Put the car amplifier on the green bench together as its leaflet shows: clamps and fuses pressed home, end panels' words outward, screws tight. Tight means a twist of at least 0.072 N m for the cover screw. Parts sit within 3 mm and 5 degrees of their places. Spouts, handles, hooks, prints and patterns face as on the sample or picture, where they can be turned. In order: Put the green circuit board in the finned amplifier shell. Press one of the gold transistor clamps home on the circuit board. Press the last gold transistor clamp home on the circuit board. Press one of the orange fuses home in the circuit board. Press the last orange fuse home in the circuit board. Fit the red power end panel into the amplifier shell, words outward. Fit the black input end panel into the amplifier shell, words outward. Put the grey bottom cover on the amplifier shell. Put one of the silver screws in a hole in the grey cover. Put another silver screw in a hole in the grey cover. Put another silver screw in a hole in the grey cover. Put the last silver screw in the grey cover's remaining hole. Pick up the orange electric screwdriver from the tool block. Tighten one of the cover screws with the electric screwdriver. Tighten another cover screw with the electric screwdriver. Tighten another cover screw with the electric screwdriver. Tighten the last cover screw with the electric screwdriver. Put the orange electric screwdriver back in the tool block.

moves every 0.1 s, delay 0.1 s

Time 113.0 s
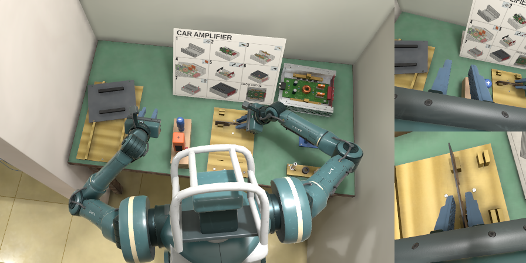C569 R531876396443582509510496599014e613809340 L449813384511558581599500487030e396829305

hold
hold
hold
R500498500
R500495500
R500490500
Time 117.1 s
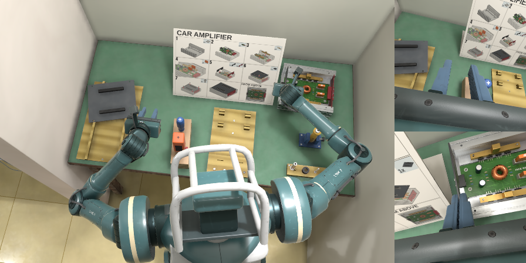C569 R578858431510582556599500483001e617805337 L449813384511558581599500487030e396829305

R503512521
R501509511
R500506504
hold
hold
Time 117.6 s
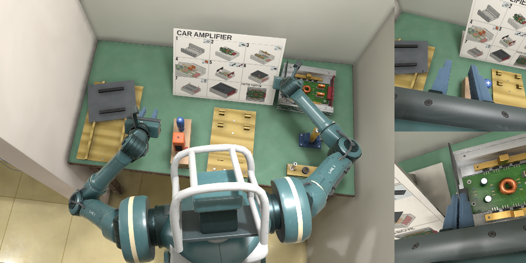C569 R579863439509582557599500483001e611808343 L449813384511558581599500487030e396829305

hold
R500503499
R500506499
R499509499
R499509500
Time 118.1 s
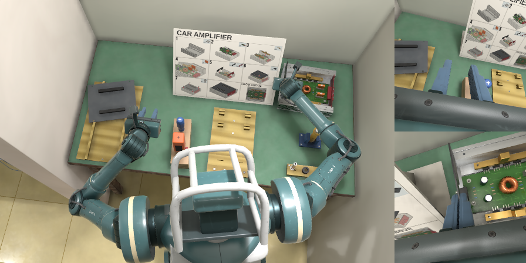C569 R579864439510582557599500483001e611808343 L449813384511558581599500487030e396829305

R500507500
R501506499
R500506499
hold
R500505499498501501500
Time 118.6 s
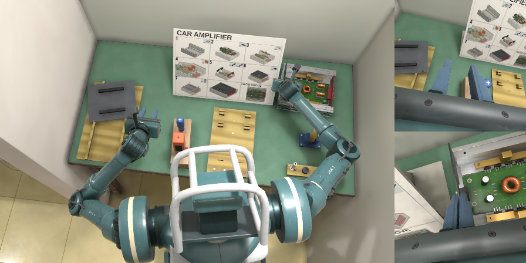C569 R579866439510581558599500484001e610809342 L449813384511557581599500487030e396829305

hold
hold
R500500500
R500499499499500500500
R500501500
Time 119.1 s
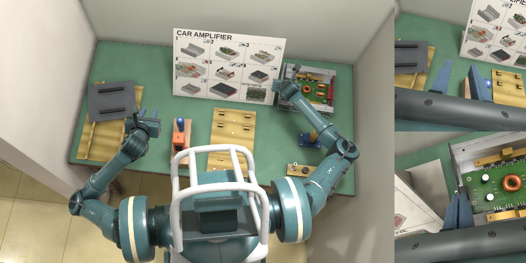C569 R579868439509582557599500483001e610810342 L449813384511558581599500487030e396829305

R500506500
R500511500
R500515499
R500516500
R500515500e497503501
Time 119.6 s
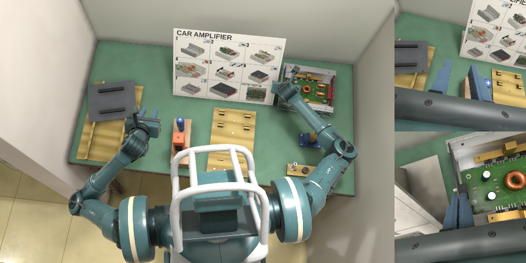C569 R579873439510582556599500483001e609811343 L449813384511558581599500487030e396829305

R500511500e498501501
R500507500
R500504500
hold
hold
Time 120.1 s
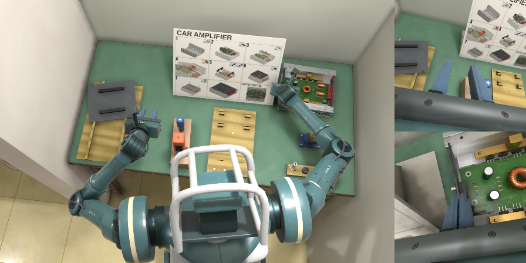C569 R579876439509582557599500483001e608812343 L449813384511557581599500487030e396829305

R500504499500500500513
hold
hold
hold
R499499500
R500496500
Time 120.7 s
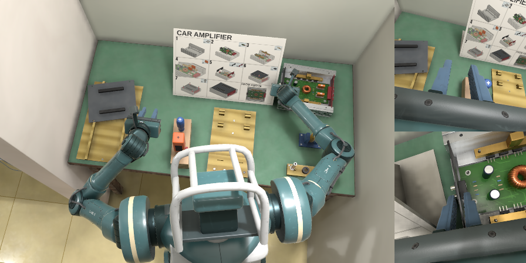C569 R579877439510582557599500483014e607813343 L449813384511558581599500487030e396829305

R500493500
R500487500
R500481501
R500472501
R501466501500500500516
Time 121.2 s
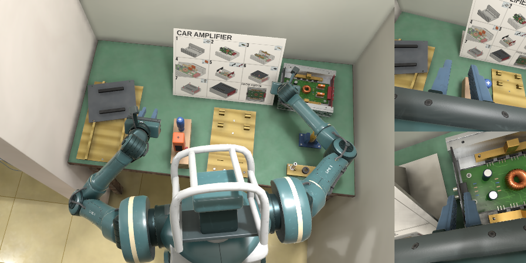C569 R579873439509582557599500483014e609811343 L449813384511558581599500487030e396829305

R500459501
R500454501
R500451500
R501448500
R500447501
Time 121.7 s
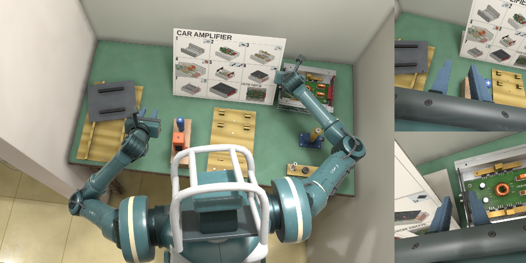C569 R579852439510582557599500483030e613803343 L449813384511558581599500487030e396829305

R500447501
R499448501
R500449501e499479508
R499455500
R500462500
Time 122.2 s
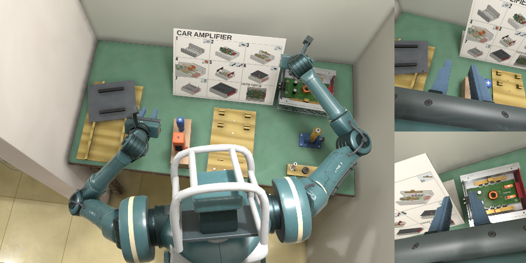C569 R579821439509582557599500483030e614793346 L449813384511558581599500487030e396829305

R500473501
R500483501
R500492500
hold
hold
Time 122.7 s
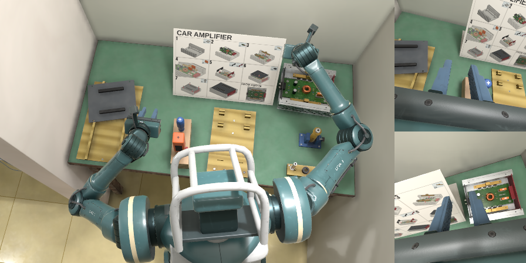C569 R579808439510582557599500483030e613788348 L449813384511558581599500487030e396829305

hold
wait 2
B502503508
B504507521
B507511536
B509515549
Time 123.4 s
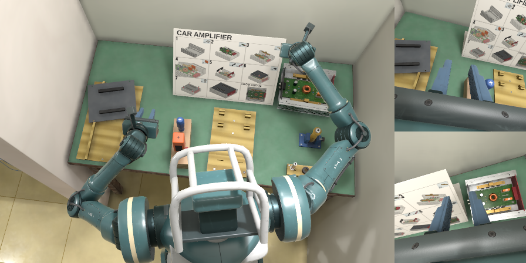C569 R574808441508582557599500486030e610788352 L446813383508558581599500490030e394829302

B511519560
B512521568
R499499500 B513523573
B513523574
B512522570
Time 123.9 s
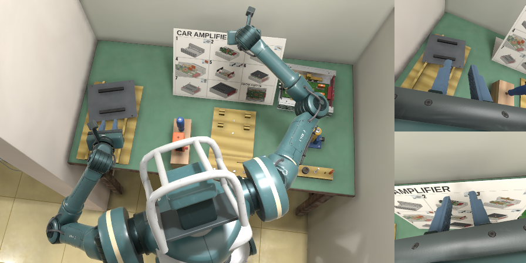C569 R522808456495582557600500509030e578788377 L410813371490558581599500512030e379829280

B511520565
B510518557
B508514545
B505510532
B503505517
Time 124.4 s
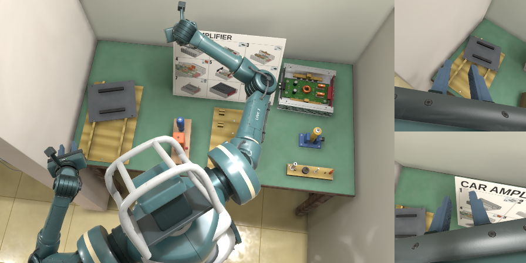C569 R472808459483582555595500530030e541788395 L381814352473558577594500533030e370829255

hold
hold
hold
hold
hold
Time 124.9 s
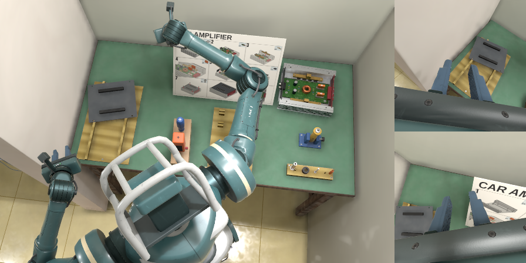C569 R462808459481582554594500534030e536788396 L376813347470558576593500537030e369829252

hold
hold
R496503498500498500500
R491506495500495500500
R484511490499492500500
R478515487499489500500
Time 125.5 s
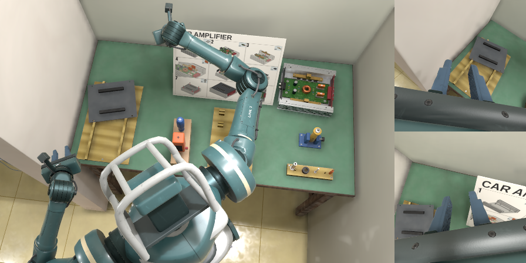C569 R460809458479582553593500537030e536789396 L376813347469558576593500537030e369829252

R472519483499485499500
R468522481499482499500
R466524479499482500500
R466526479499482500500
R466526479499481499500
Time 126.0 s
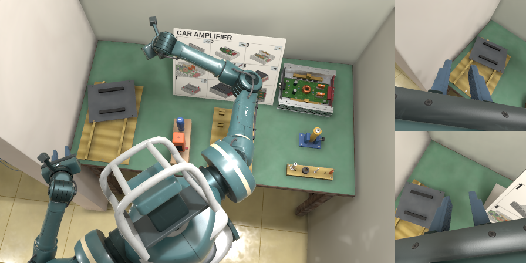C569 R445819448466583544579500561030e532793396 L376813347469558576593500537030e369829252

R466527478499481499500
R467527478499482499500
R468529478499482499500
R467530479499482500500
R467531479499482500500
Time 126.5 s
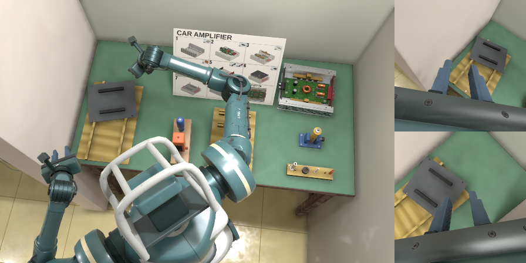C569 R429833437456584531557500583030e523800396 L376813347469558576593500537030e369829252

R468531478500482499500
R468530478500482499500
R468532478499482499500
R468534478499481499500
R468534478500481499500
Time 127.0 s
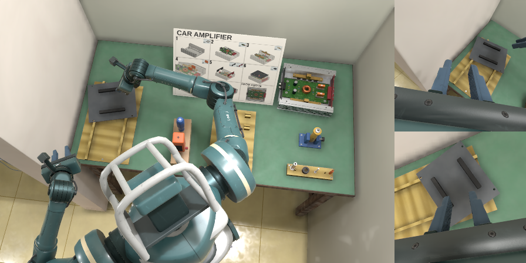C569 R410851424449585511522500597030e509807393 L376813347469558576593500537030e369829252

R470533478500482499500
R474530481500485499500
R478526484500487499500
R484518489501490500500
R490511493501494500500
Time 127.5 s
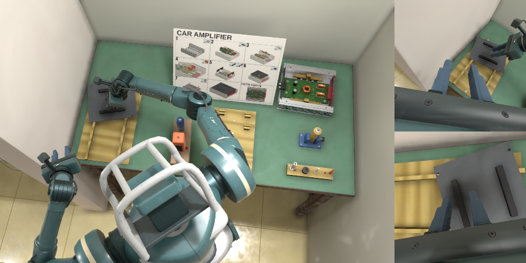C569 R395868413450587495491501600030e491811386 L376813347469558576593500538030e369829252

R496506496
R499501498500499500500
R500500500
hold
hold
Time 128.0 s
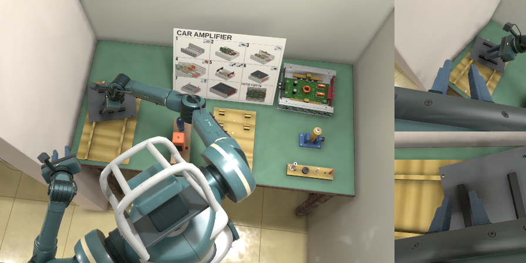C569 R392871411450587493485500599030e487812384 L376813347469558576593500537030e369829252

R499504501
R499510501
R499515501
R499517501
R500514500
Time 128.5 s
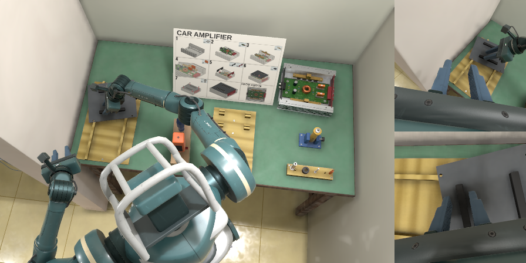C569 R392874411450586493485500599030e485813382 L376813347469558576593500537030e369829252

R500510500
R500505500
hold
R500500500
hold
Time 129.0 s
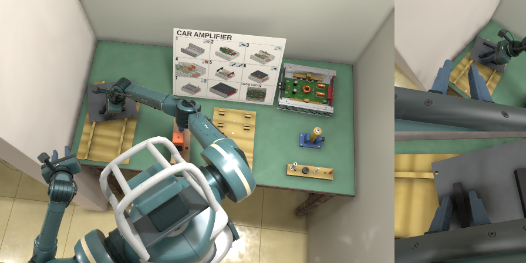C569 R391879412450586493486500599030e483814380 L376813347469558576593500537030e369829252

R500500500499500500470
hold
hold
hold
hold
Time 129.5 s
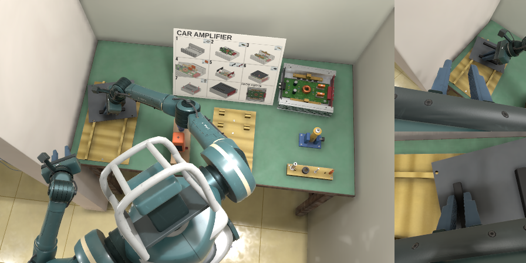C569 R391879412450586492486501599014e483814380 L376813347469558576593500537030e369829252

hold
R500499500
R500497500
R500494500
R500489501501500500500
R501485501
R504479499
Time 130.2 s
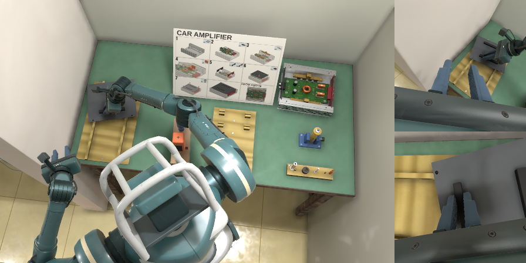C569 R391878412450586492486501599013e484814381 L376813347469558576593500537030e369829252

R508473497
R514467495
R520462493
R525459490500500500500
R529456488
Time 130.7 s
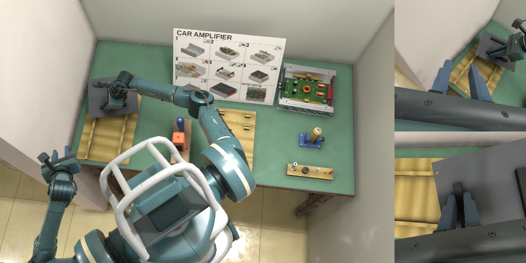C569 R398862409451587493486500599013e496810388 L376813347470558576593500537030e369829252

R531454488
R531455488
R532456487
R532456487
R532457487500500500500
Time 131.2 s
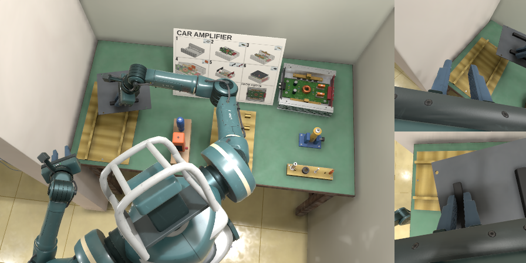C569 R415839403451587493486500599013e516802395 L376813347470558576593500537030e369829252

R533457487
R534458487
R534459487
R530463488
R525469489
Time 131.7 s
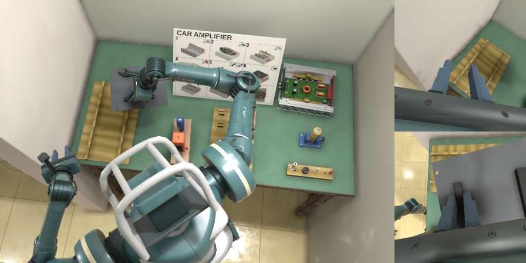C569 R431819397451587493486500599013e532793396 L376813347470558576593500537030e369829252

R518477492
R511485496
R505492498
hold
hold
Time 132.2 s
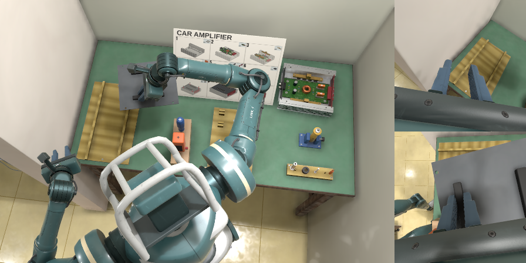C569 R442806392451587493486500599013e538789396 L376813347469558576593500537030e369829252

hold
B499498497
B496493489
B491486478
R503499501 B486479468
B483473460
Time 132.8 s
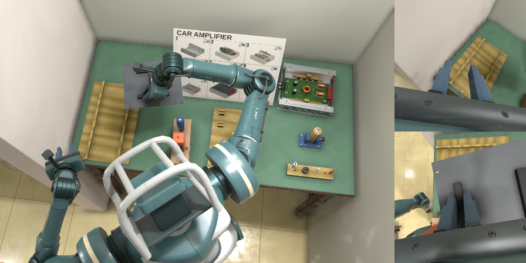C569 R446806393451587494488500599013e545789394 L379814350471558577594499535030e372829256

B481470454
B480469451
B480469451
B481471454
B483474460
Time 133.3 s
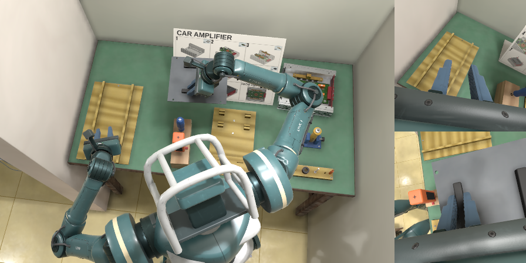C569 R488806398450587503506500600013e583789382 L414813367485558580598500518030e388829275

B487480468
B492487479
B496494490
hold
hold
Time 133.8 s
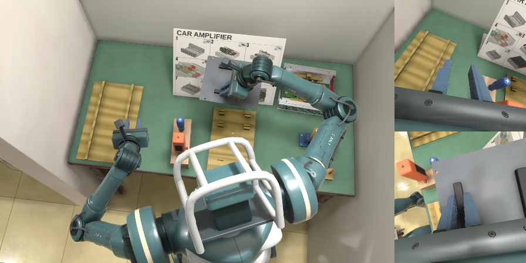C569 R512806397451587508516500599013e605789371 L436813374494558582600500508030e400829285

hold
hold
hold
hold
R506498502
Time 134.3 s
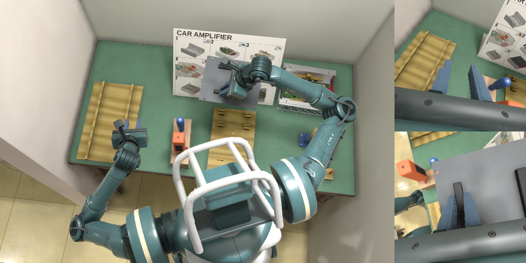C569 R512806397451587508516500599013e604789371 L435813374494558582600500508030e400829285

R513496505
R524493509
R533490512
R542489515
R547489518
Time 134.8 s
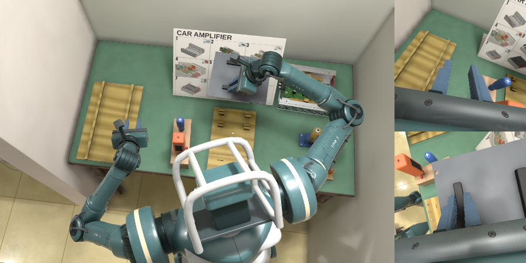C569 R521804401451587508516500599013e610787367 L435813374494558582600500508030e400829285

R550491519
R551493519
R551495519
R552497519
R551498519
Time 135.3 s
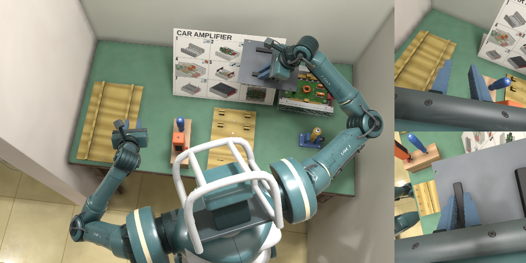C569 R547799411450586508516500599013e622784357 L435813374494558582600500508030e400829285

R552499519
R551500519
R552500519
R551501519501501499500
R551502519
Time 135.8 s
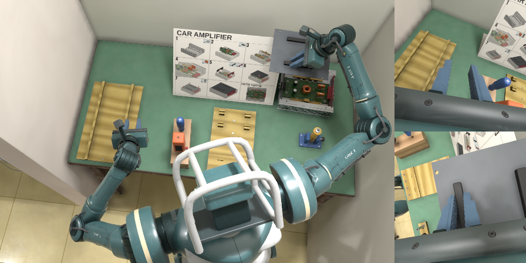C569 R575799422450586508516500599013e625782353 L435813374494558582600500508030e400829285

R546507518
R539513515500500499500
R530524511
R520534507
R510545504
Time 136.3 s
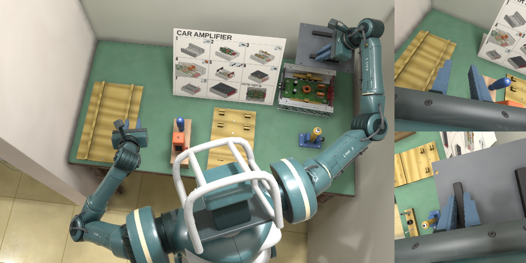C569 R598805431450586508517500599013e623782356 L435813374494558582600500508030e400829285

R504551501
R501554500
R500554500
R499554500
R500554499
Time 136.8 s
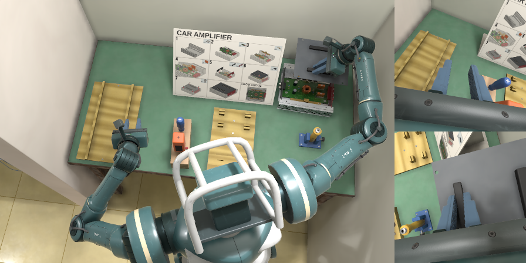C569 R600832433450586509517500599013e624788353 L435813374494558582600500508030e400829285

R501553499e495514503
R501551499e493514505
R500543500
R500534500
R501523499
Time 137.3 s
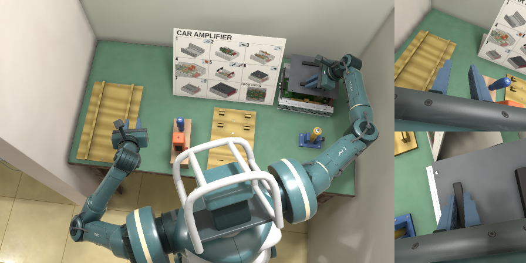C569 R600860433450586509517500599013e621797355 L435813374494558582600500508030e400829285

R501513499
R500505500
hold
hold
hold
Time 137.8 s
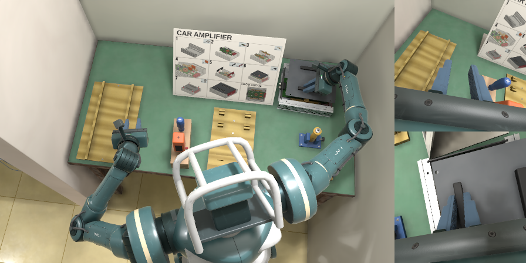C569 R600867433450586509517500598013e619800356 L435813374494558582600500508030e400829285

hold
R498500498
R496501495501499499500
R494503492502499499500
R493504490
R494504491502500499500
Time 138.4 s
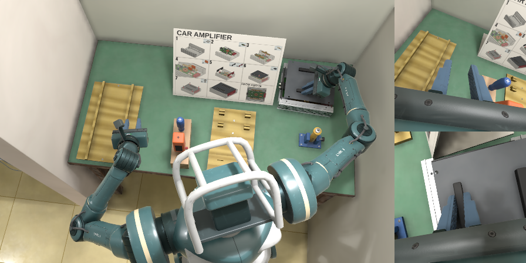C569 R598869430451587510516498599013e621799353 L435813374494558582600500508030e400829285

R496504493
R498504496
R499504499
hold
R500502500501500500500
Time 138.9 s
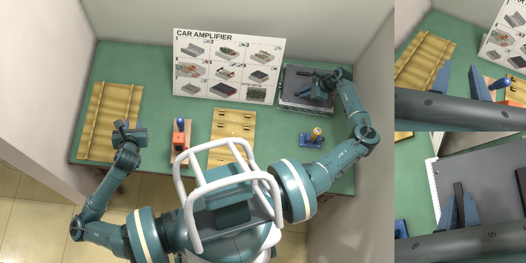C569 R597871427452587510516497599013e623799350 L435813374494558582600500508030e400829285

hold
hold
R500499499
hold
R500500499499500499500
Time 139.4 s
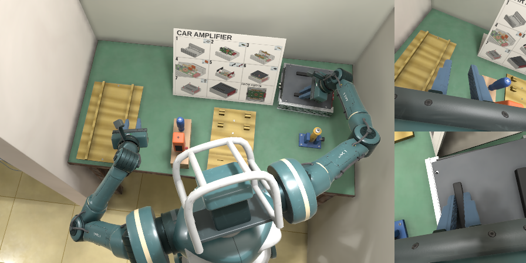C569 R596871427451587511517497599013e624799350 L435813374494558582600500508030e400829285

hold
R500501500498499500500
hold
R500501501499500500500
hold
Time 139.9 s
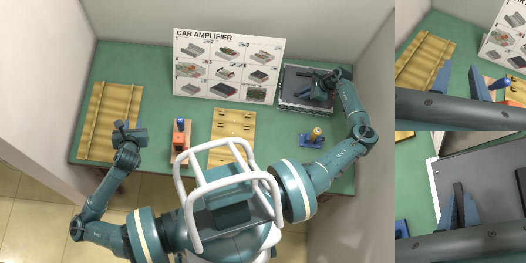C569 R596872427451587508516500599013e622799351 L435813374494558582600500508030e400829285

hold
hold
R500502500500500500510
hold
hold
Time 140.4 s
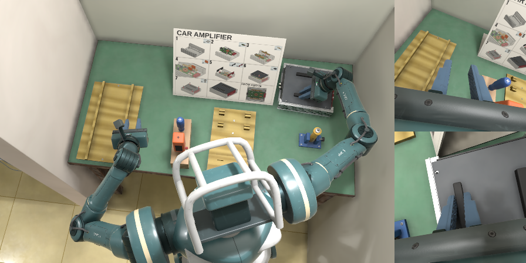C569 R596872427450586508517500599014e622800351 L435813374494558582600500508030e400829285

hold
R500499501
R500497501
R499492500
R498487499
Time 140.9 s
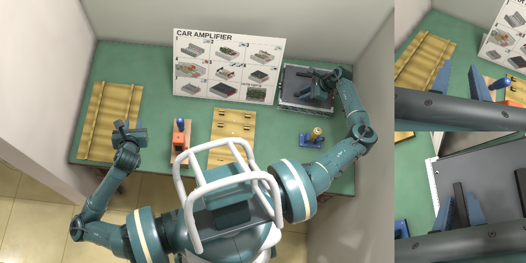C569 R596871427451587508516500599023e622800352 L435813374494558582600500508030e400829285

R493485498
R484486496
R473488493500499500497
R462492489
R454495486
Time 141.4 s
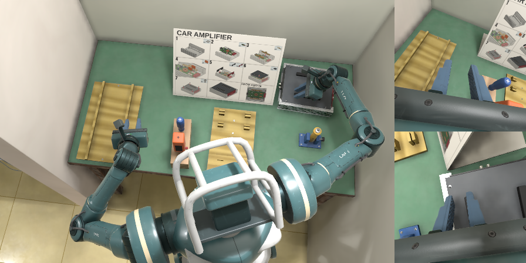C569 R588864425451587508516500599020e625795349 L435813374494558582600500508030e400829285

R449497485500499500500
R447498483
R448499480500499500500
R451499476
R452499472500499500500
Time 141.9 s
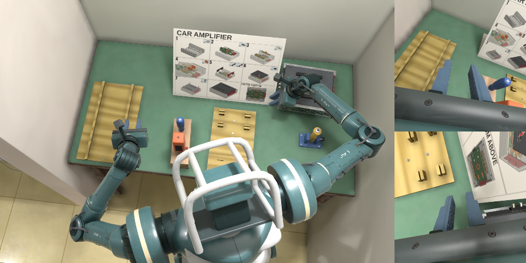C569 R561863414452587507514500599020e626795349 L435813374494558582600500508030e400829285

R454501469
R455502466500499500500
R456503465
R457505465
R458506464499499500500
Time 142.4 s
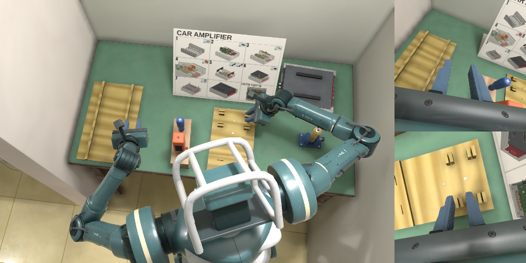C569 R537864396452588507513500599020e624798350 L435813374494558582600500508030e400829285

R461506461
R465507458
R468507456500499500500e487517504
R471508454e486519503
R473508452
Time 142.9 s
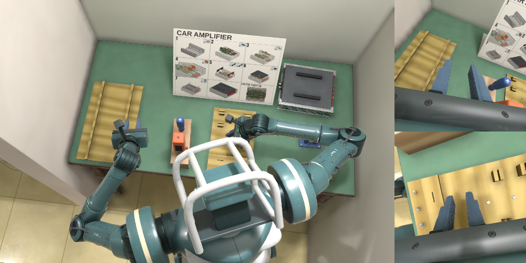C569 R518867373453588505511500599020e617808353 L435813374494558582600500508030e400829285

R475508453
R479507460500499499500
R483506468
R488504478
R493502488
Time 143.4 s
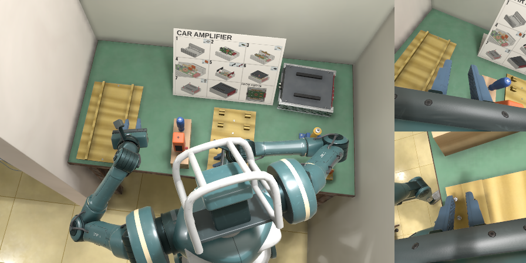C569 R507871353454588505510500599020e608821352 L435813374494558582600500508030e400829285

R498501495
hold
hold
hold
R500506500
R500512500
